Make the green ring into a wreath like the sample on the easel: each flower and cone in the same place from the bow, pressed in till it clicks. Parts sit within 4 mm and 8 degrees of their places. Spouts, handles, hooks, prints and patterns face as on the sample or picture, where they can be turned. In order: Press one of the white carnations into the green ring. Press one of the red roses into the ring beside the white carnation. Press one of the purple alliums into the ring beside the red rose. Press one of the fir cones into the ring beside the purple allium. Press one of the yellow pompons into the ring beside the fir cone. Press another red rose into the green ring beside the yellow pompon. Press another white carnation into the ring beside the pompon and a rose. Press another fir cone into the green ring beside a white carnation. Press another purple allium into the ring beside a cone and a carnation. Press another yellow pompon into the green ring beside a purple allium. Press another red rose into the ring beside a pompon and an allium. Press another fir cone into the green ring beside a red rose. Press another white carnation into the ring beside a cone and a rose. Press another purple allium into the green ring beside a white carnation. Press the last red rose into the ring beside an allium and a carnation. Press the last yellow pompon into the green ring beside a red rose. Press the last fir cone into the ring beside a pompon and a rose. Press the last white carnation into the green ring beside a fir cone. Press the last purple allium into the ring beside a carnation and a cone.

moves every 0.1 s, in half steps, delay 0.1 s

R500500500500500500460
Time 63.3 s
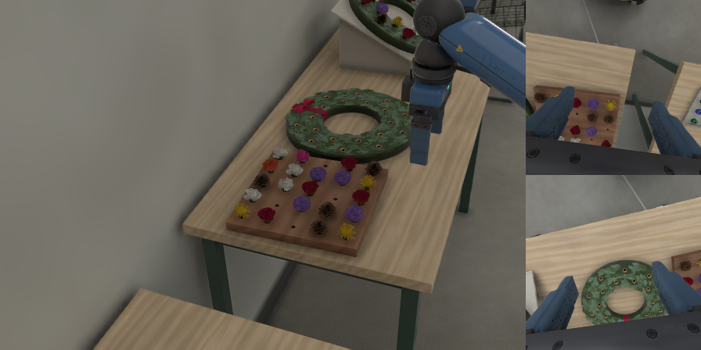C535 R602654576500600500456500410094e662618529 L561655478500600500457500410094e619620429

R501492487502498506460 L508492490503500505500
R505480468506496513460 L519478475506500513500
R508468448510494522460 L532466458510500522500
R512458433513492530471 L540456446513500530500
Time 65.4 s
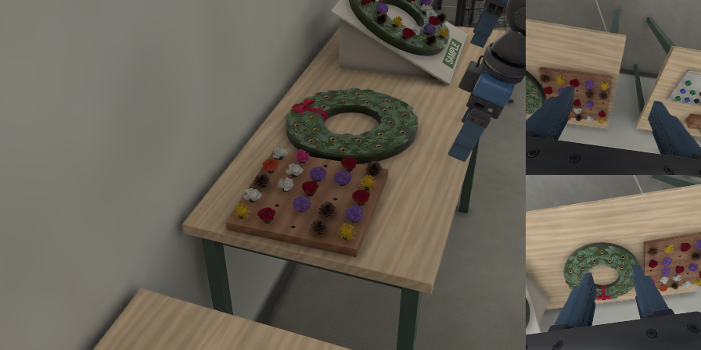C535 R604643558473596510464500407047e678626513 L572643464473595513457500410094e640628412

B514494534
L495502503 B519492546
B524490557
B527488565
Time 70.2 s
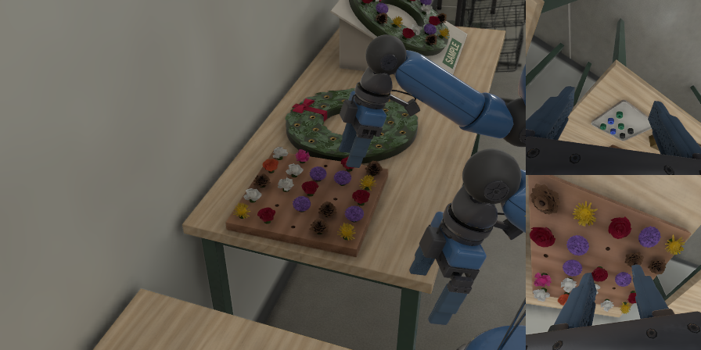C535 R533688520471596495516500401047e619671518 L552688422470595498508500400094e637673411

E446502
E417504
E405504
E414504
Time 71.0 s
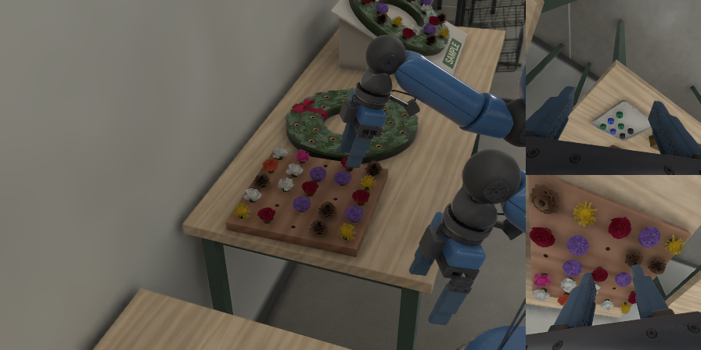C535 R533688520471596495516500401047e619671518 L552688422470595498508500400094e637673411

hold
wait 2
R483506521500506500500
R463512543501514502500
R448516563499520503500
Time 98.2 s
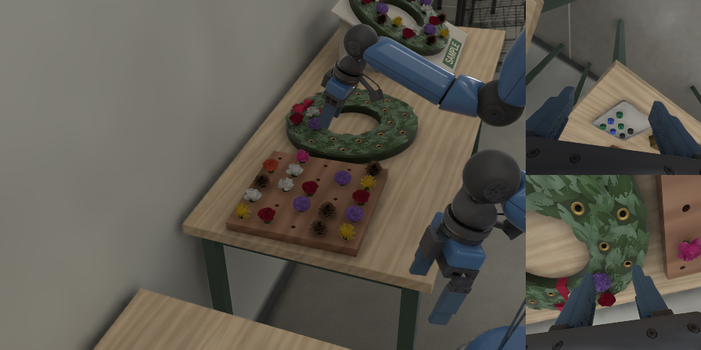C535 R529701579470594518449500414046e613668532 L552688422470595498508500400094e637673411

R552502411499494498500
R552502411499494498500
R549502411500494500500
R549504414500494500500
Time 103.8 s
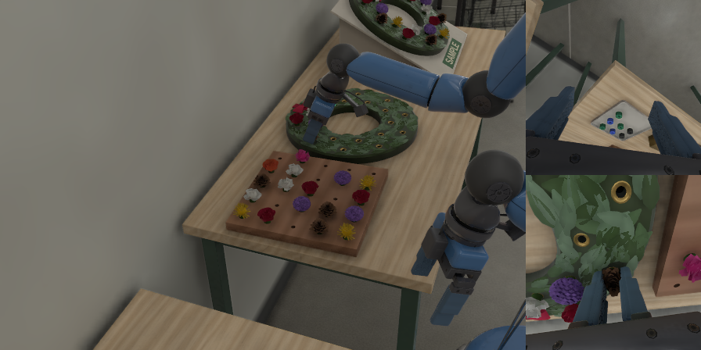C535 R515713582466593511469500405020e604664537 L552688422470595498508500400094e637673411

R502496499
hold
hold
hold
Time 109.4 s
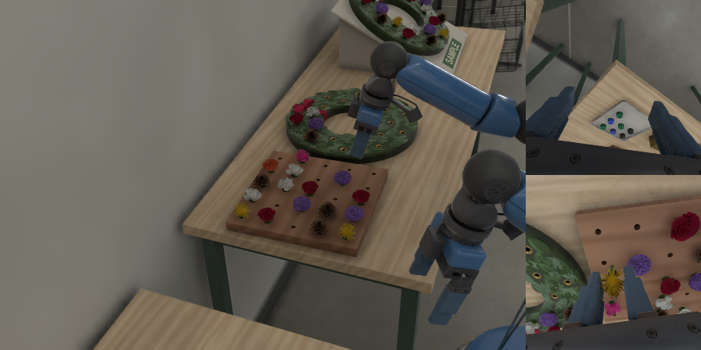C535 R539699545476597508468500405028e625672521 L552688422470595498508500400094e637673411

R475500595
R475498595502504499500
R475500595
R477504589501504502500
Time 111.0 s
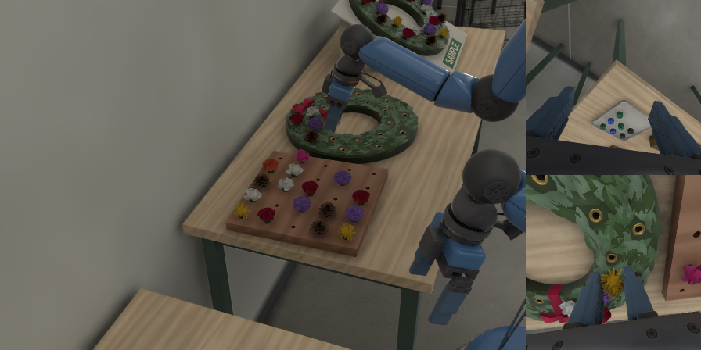C535 R530707583477597509464500407028e609666536 L552688422470595498508500400094e637673411

R502524499
R500514500500500500490
R500508500
R500506500
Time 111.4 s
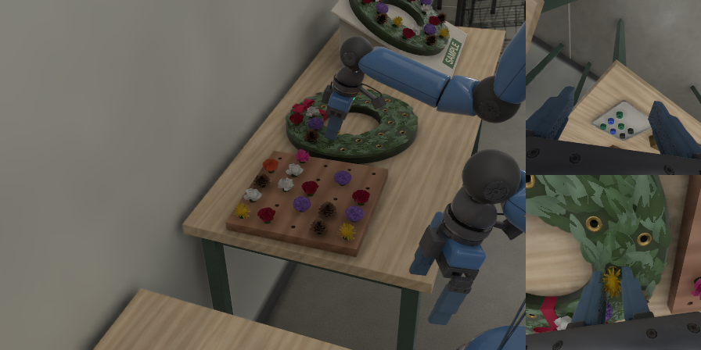C535 R530713583477597508464500407023e610667535 L552688422470595498508500400094e637673411

R500506500
R502508499500500500493
R502514499500500500504
R500520500
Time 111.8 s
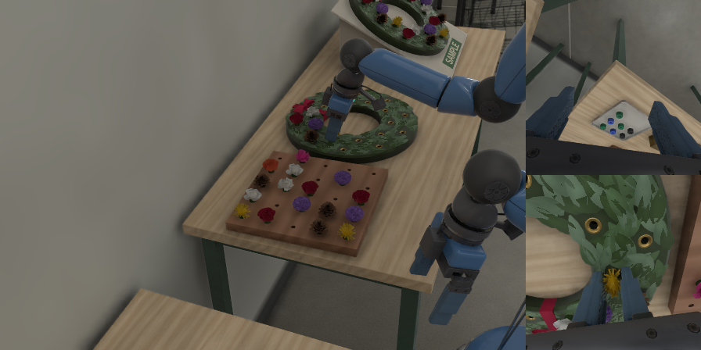C535 R529714583477597509464500407022e610667535 L552688422470595498508500400094e637673411

R500526500
R500530500
R500532500
hold
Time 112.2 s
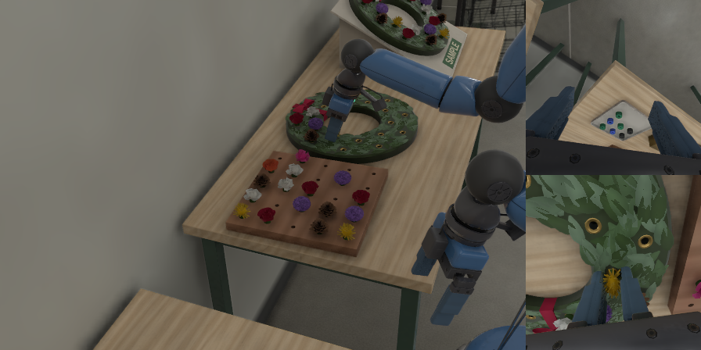C535 R529714583475596510465500406022e610667535 L552688422470595498508500400094e637673411

hold
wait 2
R500514500
R500498500
R500494500
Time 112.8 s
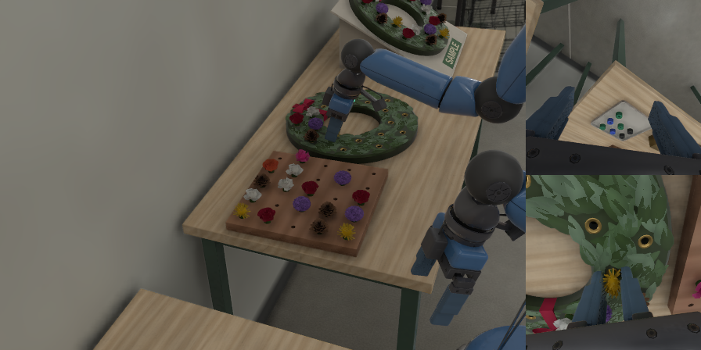C535 R529714583476597509465500406022e610667535 L552688422470595498508500400094e637673411

hold
hold
hold
R500502500
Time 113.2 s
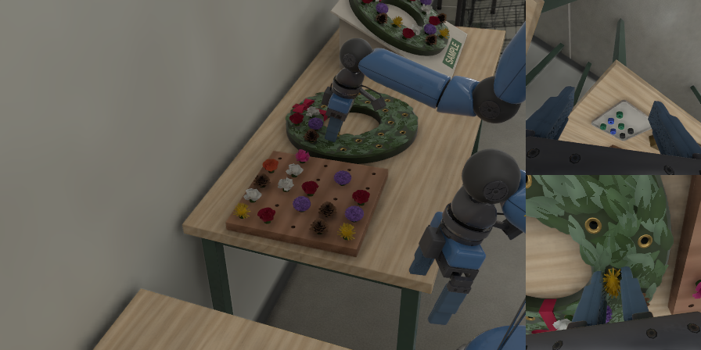C535 R529714583477597508465500407022e610667535 L552688422470595498508500400094e637673411

R500508500500502500511
hold
hold
hold
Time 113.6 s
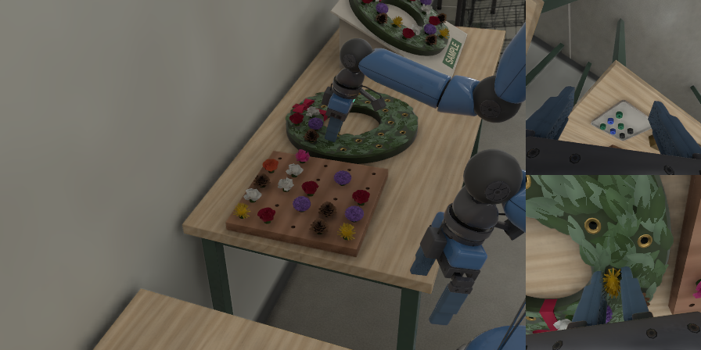C535 R529714583477597509464500407023e610667535 L552688422470595498508500400094e637673411

R500506500
hold
R502500499500498500513
R502478499
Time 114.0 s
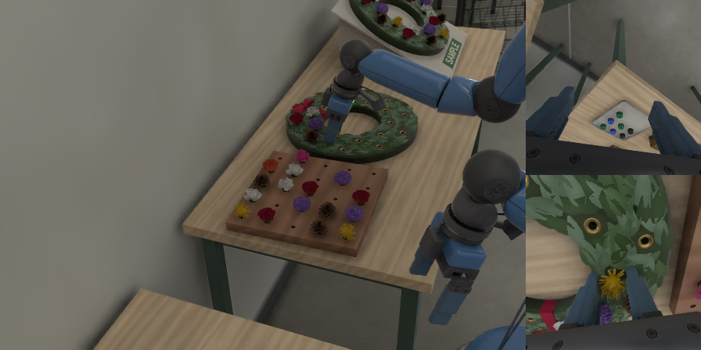C535 R529714583477597509464500407040e610667535 L552688422470595498508500400094e637673411

R498454494500500500500
R489442469501502502500
R480444439502502503500
R473462418502502503500
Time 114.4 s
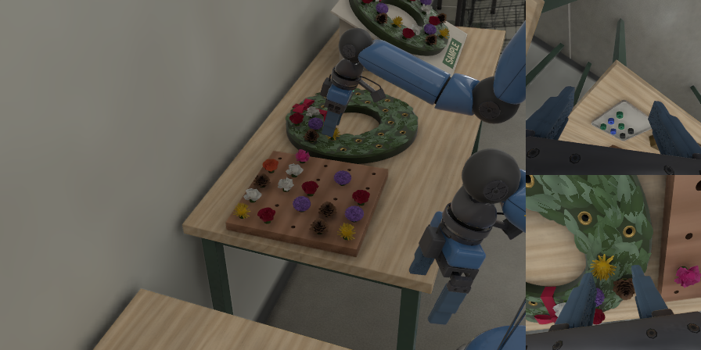C535 R528705578476597510464500407046e609667535 L552688422470595498508500400094e637673411

R471484407500502504500
R470496405500504504500
R467500405500504504500
R467500405500502504500
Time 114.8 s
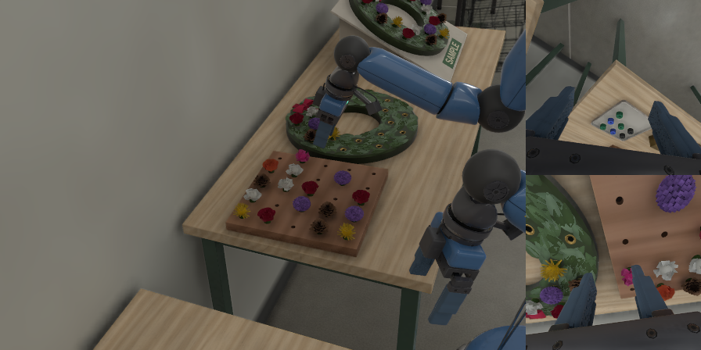C535 R521701558473596511461500408046e609668528 L552688422470595498508500400094e637673411

R470500405500502504500
R470500405502502506500
R469502408502502506500
R475508425
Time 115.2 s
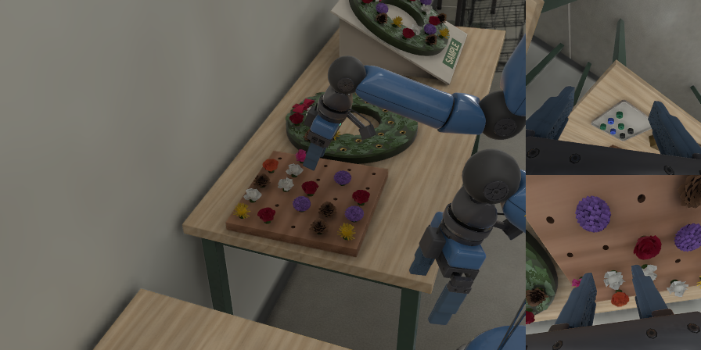C535 R514701537470594513460500409046e608668521 L552688422470595498508500400094e637673411

R483514449501502502500
R491512475
R497504492
hold
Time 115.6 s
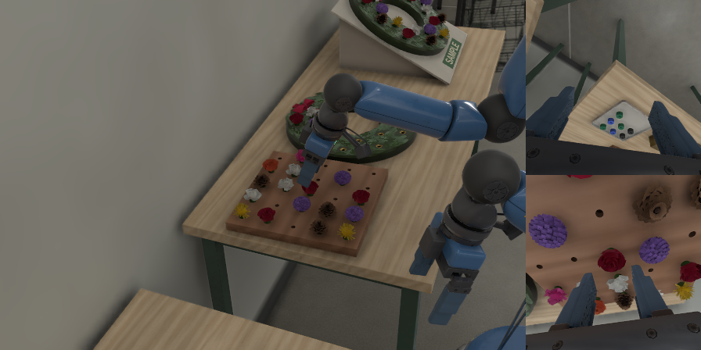C535 R511704528469594515458501409046e607667518 L552688422470595498508500400094e637673411

hold
R501524502
R500548500
R502548499
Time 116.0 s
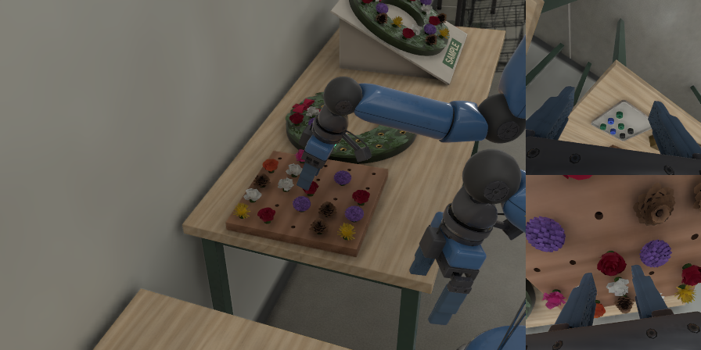C535 R511707528469594514458500409046e607668518 L552688422470595498508500400094e637673411

R503532501
R501516502
hold
hold
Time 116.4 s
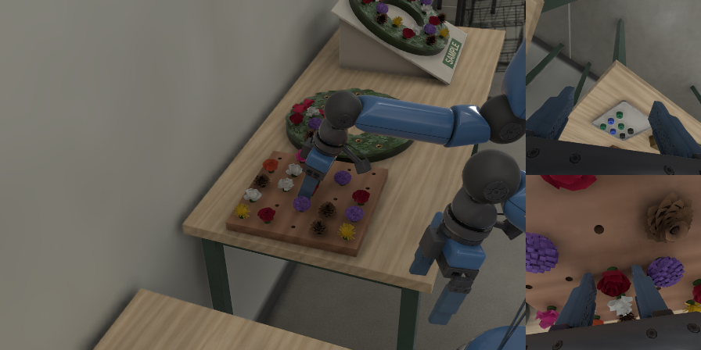C535 R511713528469594514459500409046e608668518 L552688422470595498508500400094e637673411

R500500500500500500479
hold
hold
hold
hold
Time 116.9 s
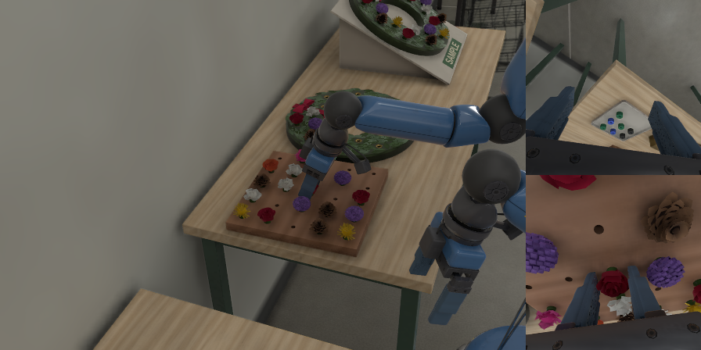C535 R511713528469594514459500409036e608668518 L552688422470595498508500400094e637673411

hold
R500494500
R500472500
R502448503
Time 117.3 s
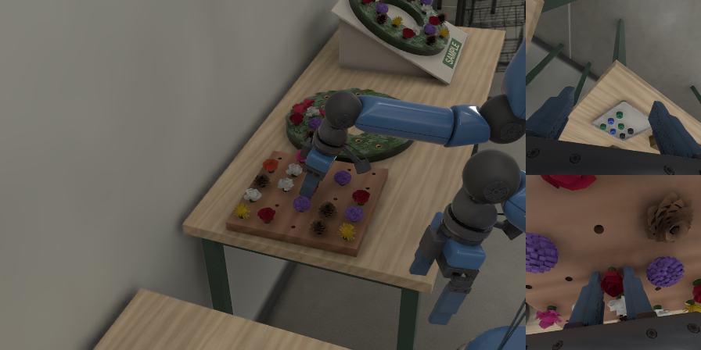C535 R511713528469594514459500409027e608668518 L552688422470595498508500400094e637673411

R516436528500504500500
R531438556500508500500
R543460577500510500500
R548482588500512500500
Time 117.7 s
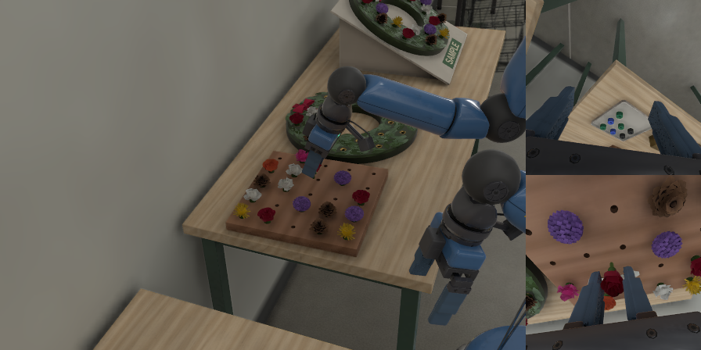C535 R514700534469594515456500410027e609668519 L552688422470595498508500400094e637673411

R551494593500514500500
R551500593500514500500
R550502592500514500500
R548504588502514499500
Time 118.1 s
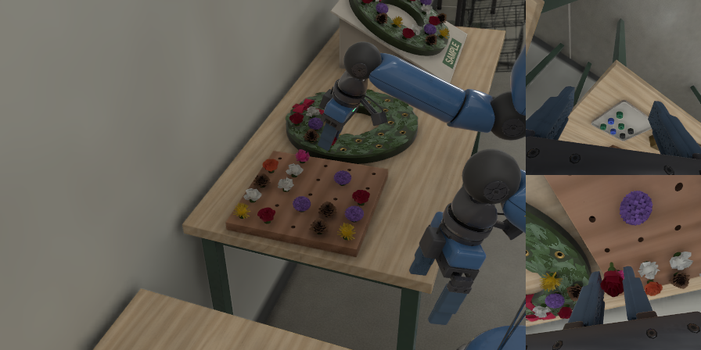C535 R525698554471594518447499415027e615670524 L552688422470595498508500400094e637673411

R540514572502512499500
R527520549500508500500
R514514525
R503504508
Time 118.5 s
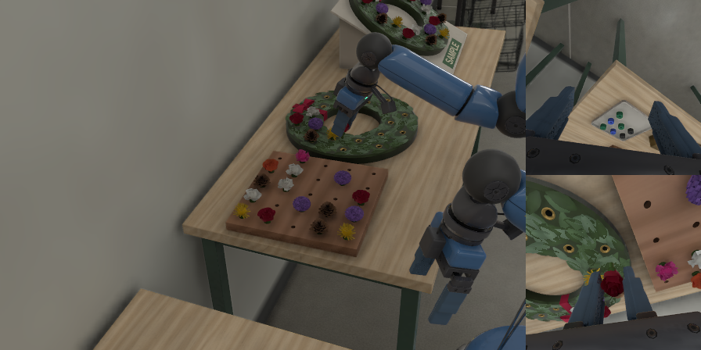C535 R534701569472594520440499420027e619671526 L552688422470595498508500400094e637673411

R500500500502500499500
hold
R499504498
R500522500
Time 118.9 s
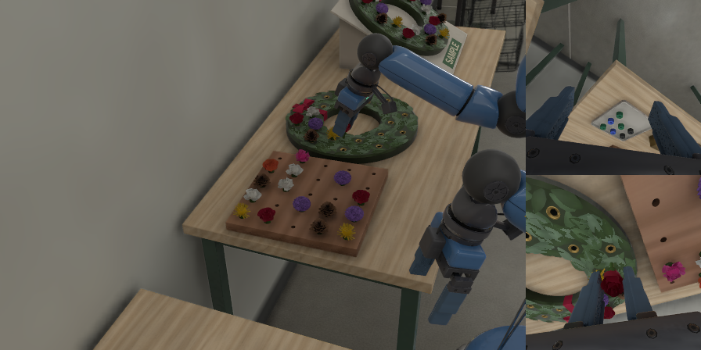C535 R534701570473594520440500420027e619671526 L552688422470595498508500400094e637673411

R500542500500500500490
R500544500500500500490
R500536500500500500490
R500524500
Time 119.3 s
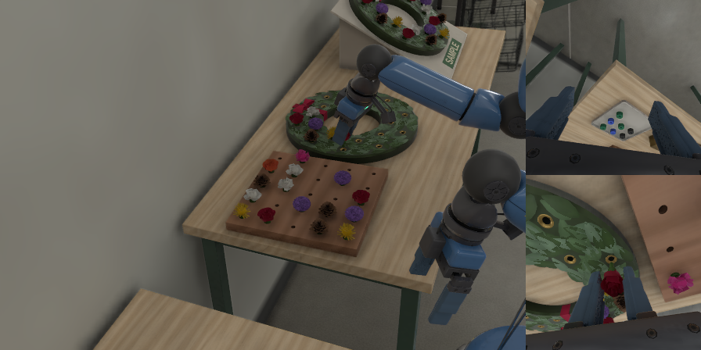C535 R534709570473594520440500420027e621671526 L552688422470595498508500400094e637673411

R502514499500500500490
R500508500
R500506500
R500506500
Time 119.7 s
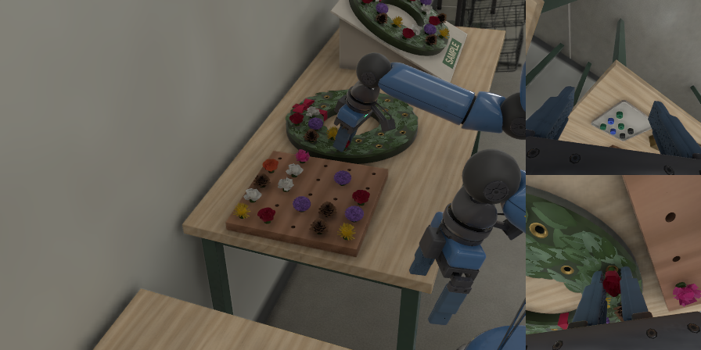C535 R534713570473594520440500420021e621671525 L552688422470595498508500400094e637673411

R502508499500500500490
R502514499
R500520500
R502524499
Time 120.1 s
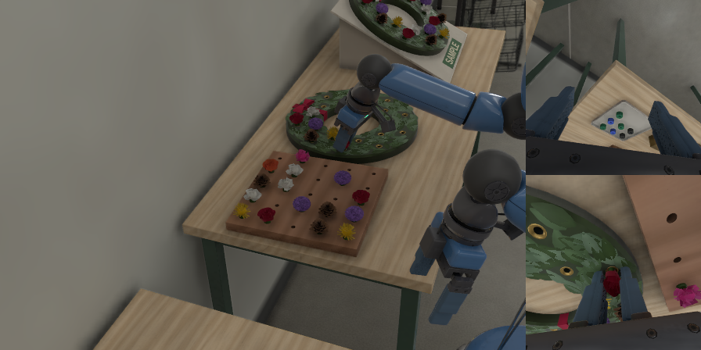C535 R534713570472594521440500420020e622671525 L552688422470595498508500400094e637673411

R502530499
R502532499
R502530499
R502514499
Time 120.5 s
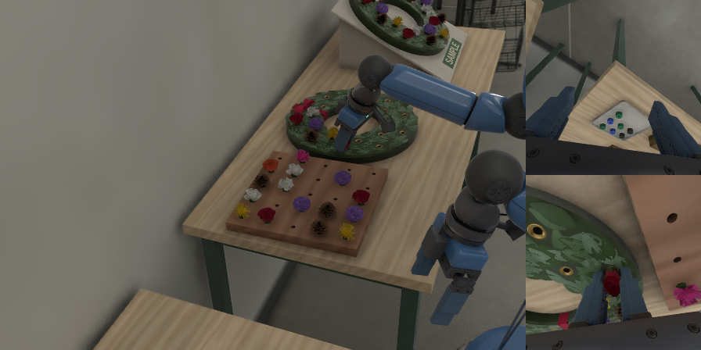C535 R534713570471593522440500420020e622671525 L552688422470595498508500400094e637673411

R502500499
R502496499
hold
hold
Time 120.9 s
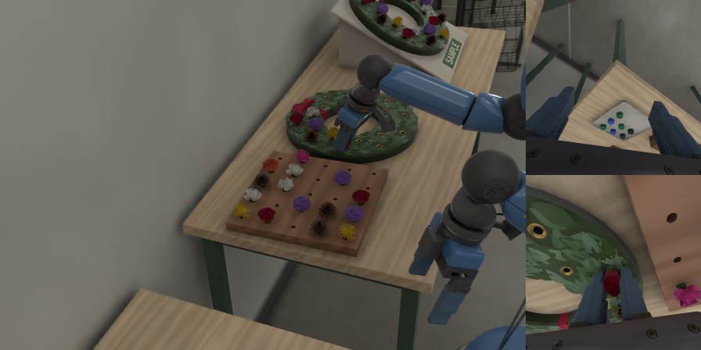C535 R534713570472594521440500420020e622672525 L551688422470596498508500400094e637673411

hold
R502502499
R502506499500500500513
hold
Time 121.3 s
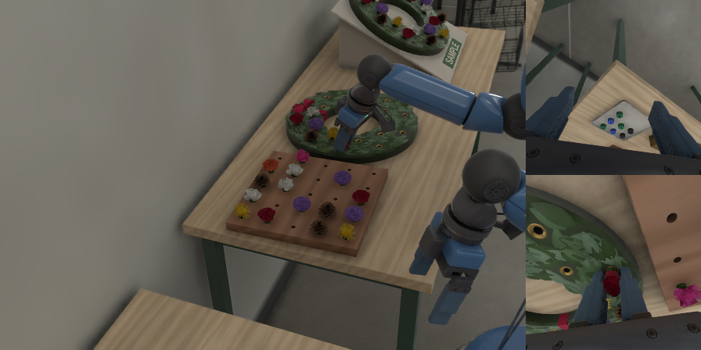C535 R534713570472594521440500420020e622671525 L552688422470595498508500400094e637673411

R502508499
hold
hold
hold
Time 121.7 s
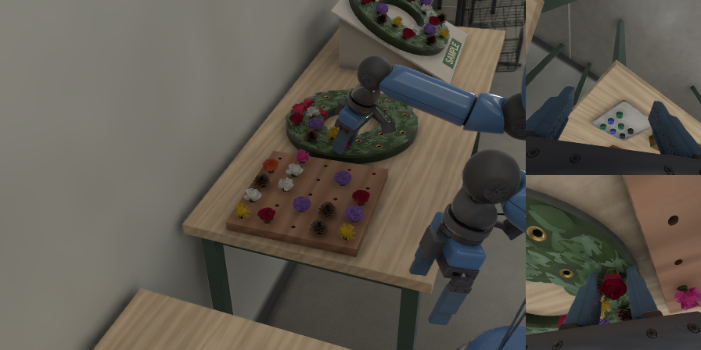C535 R534714570472594521440500420033e622671525 L552688422470595498508500400094e637673411

R500496500500500500513
R499474498
R492450495500498500500
R468442476500492500500
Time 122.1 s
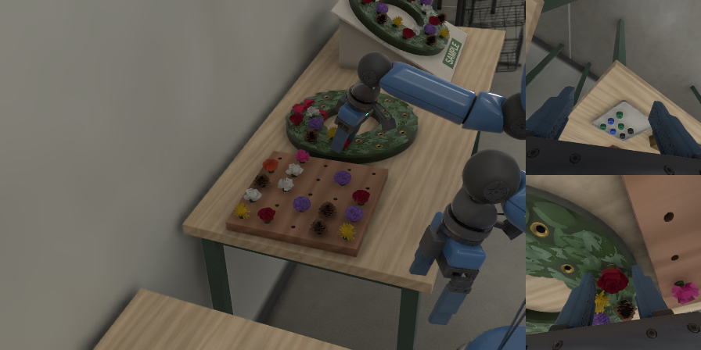C535 R534710570472594521440500420046e622671525 L552688422470595498508500400094e637673411

R442446454500486500500
R424466442500482500500
R418488436499480498500
R415498436499480498500
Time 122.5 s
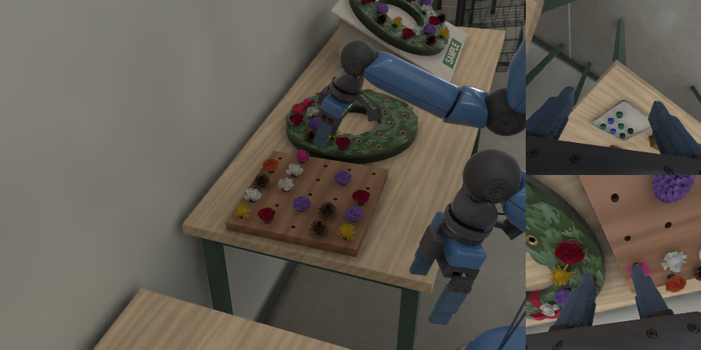C535 R521701560470594518450500414046e613669526 L552688422470595498508500400094e637673411

R419502438498482501500
R436510449499484503500
R454514463501488502500
R476510482500494500500
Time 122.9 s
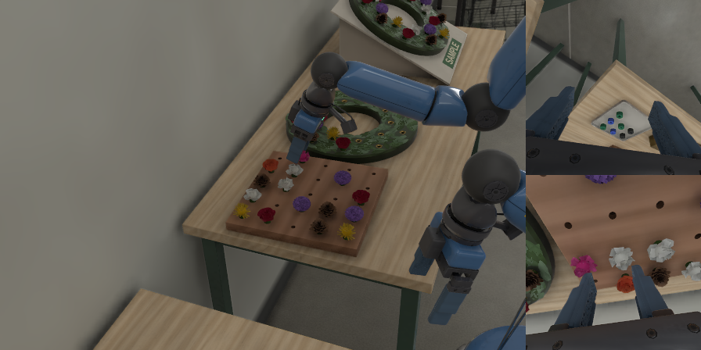C535 R505703548469594514461500408046e601665525 L552688422470595498508500400094e637673411

R494502494
hold
hold
R501526502
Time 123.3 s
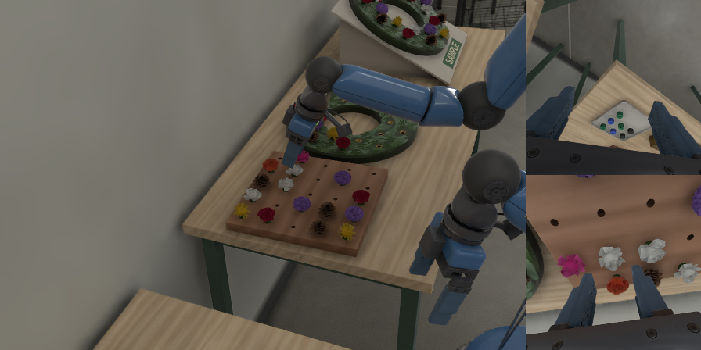C535 R503703546469594513462500407046e599664524 L552688422470595498508500400094e637673411

R500550500
R502548499
R500532500
R500516500
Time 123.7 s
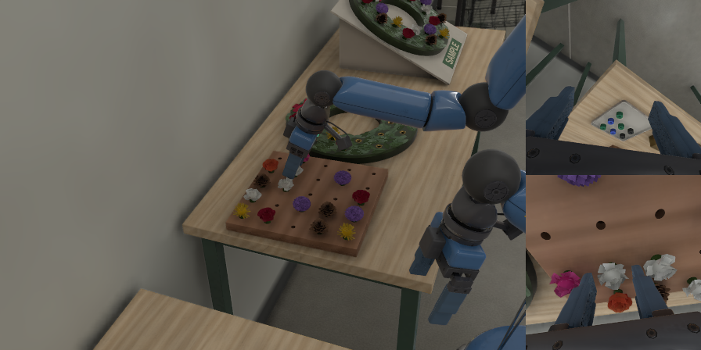C535 R503712546469594513462500407046e600664524 L552688422470595498508500400094e637673411

hold
hold
R503498501500500500479
hold
R500500500
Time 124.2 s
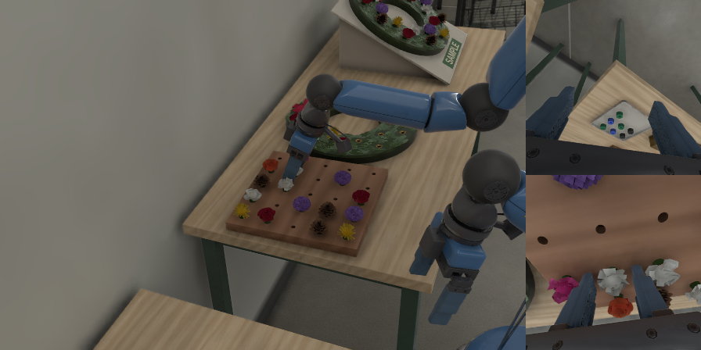C535 R503713546468594513462500407046e600664524 L552688422470595498508500400094e637673411

hold
hold
hold
R500496500
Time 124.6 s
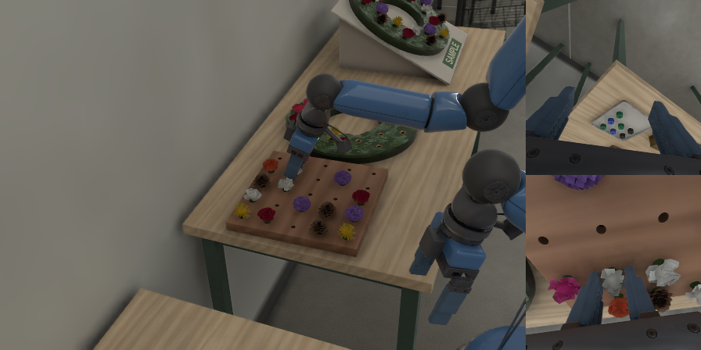C535 R503713546469594513462500407029e600664524 L552688422470595498508500400094e637673411

R500476500
R504452502
R520438516500496500500
R540438532500490500500
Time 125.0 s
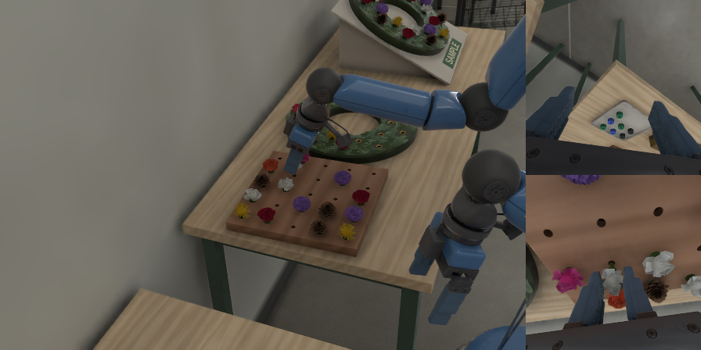C535 R503708546468594513462500407027e600664524 L552688422470595498508500400094e637673411

R558458546500486500500
R569478555500484500500
R573492558500484500500
R573498558500484500500
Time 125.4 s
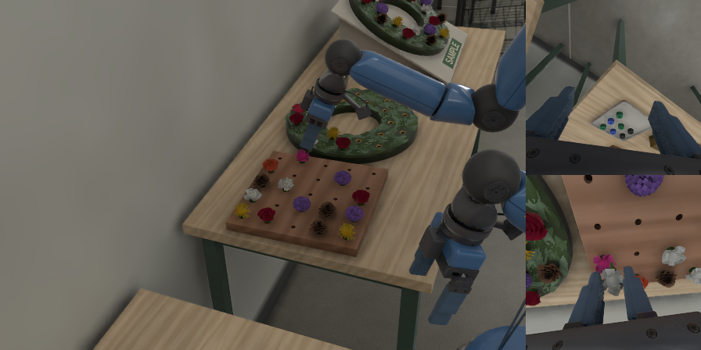C535 R515698555467594510472500404027e607667527 L552688422470595498508500400094e637673411

R573500558500484500500
R574500559500484500500
R574502559502484499500
R572506556502484499500
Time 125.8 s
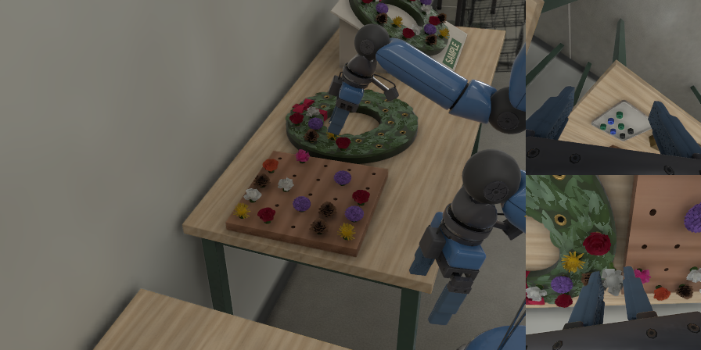C535 R531698568466594505484500401027e617670529 L552688422470595498508500400094e637673411

R557514544499488498500
R538520530499492498500
R519514514
R505504504
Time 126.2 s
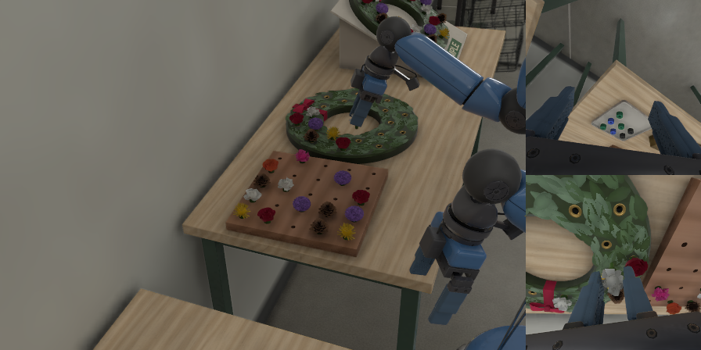C535 R544701578466594502494499400027e624671530 L552688422470595498508500400094e637673411

hold
hold
R500524500
R500546500500500500490
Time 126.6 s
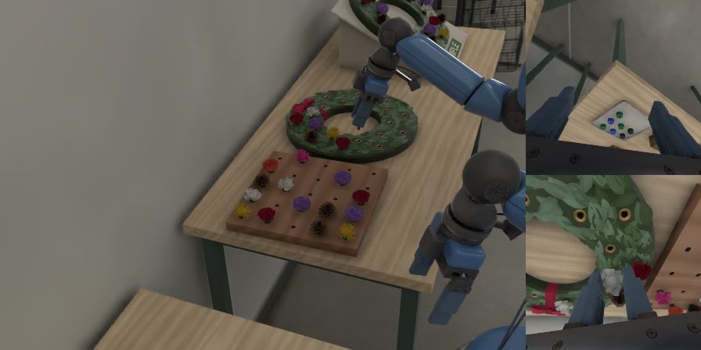C535 R544701578466594502494500400027e623671530 L552688422470595498508500400094e637673411

R500546500500500500490
R500534500501500502490
R500524500
R500516500500500500490
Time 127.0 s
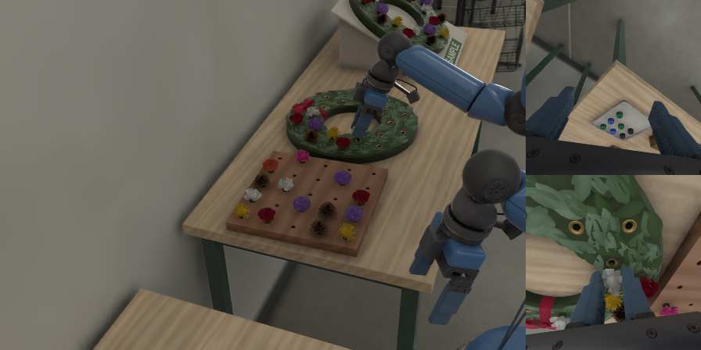C535 R544710579466594502494500400023e625672528 L552688422470595498508500400094e637673411

R500508500
R500506500
R500508500
R500510500500500500490
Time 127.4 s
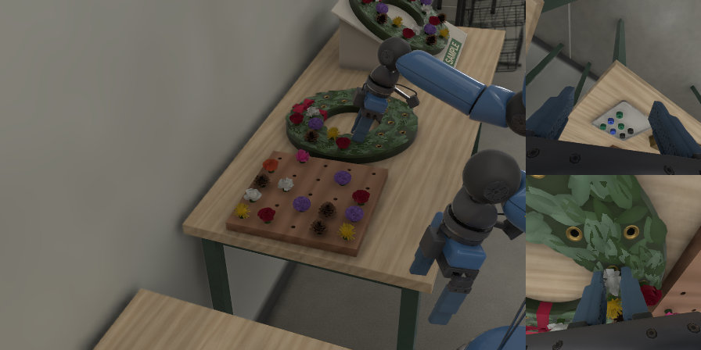C535 R544713579466594502494500400021e626672528 L552688422470595498508500400094e637673411

R500514500
R500520500
R500526500
R500532500
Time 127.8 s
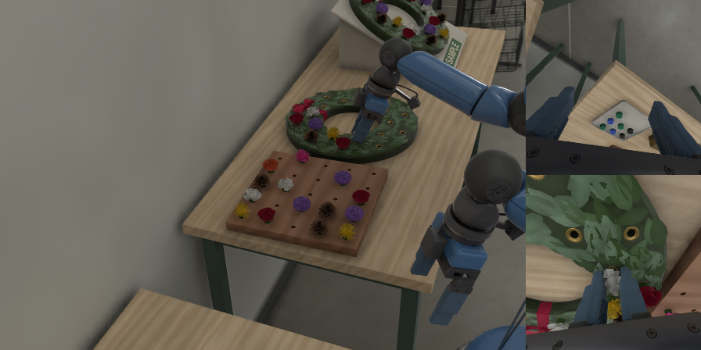C535 R545713578465593502494500400020e626672528 L552688422470595498508500400094e637673411

R500534500
R500532500
R500516500
R500502500
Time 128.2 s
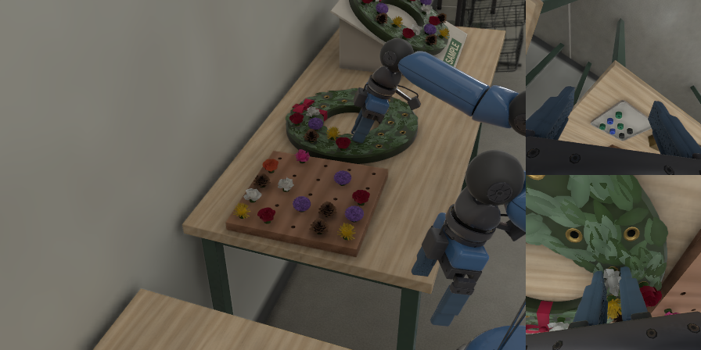C535 R545713578464593503494501400020e626672528 L552688422470595498508500400094e637673411

R500498500
hold
hold
hold
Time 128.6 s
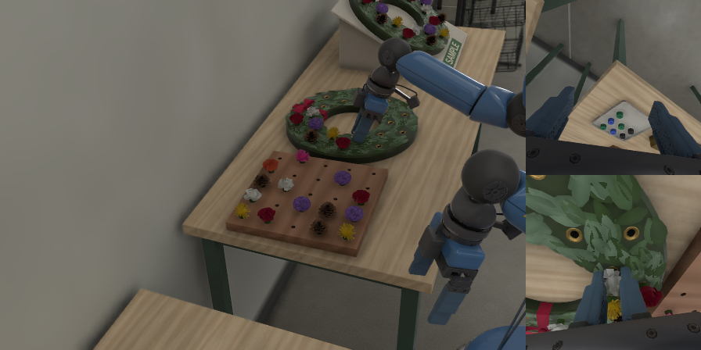C535 R545713579466594502494500400020e626672528 L551688422470595498508500400094e637673411

R500496500
R500494500
hold
hold
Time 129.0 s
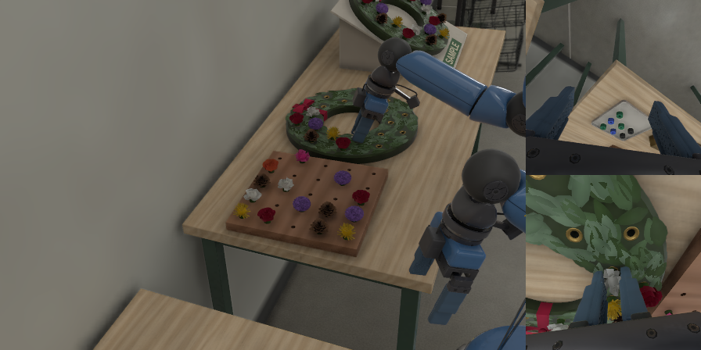C535 R545713578466594502494500400020e626672528 L551688422470595498508500400094e637673411

R500500500
R500506500500500500513
hold
R500508500
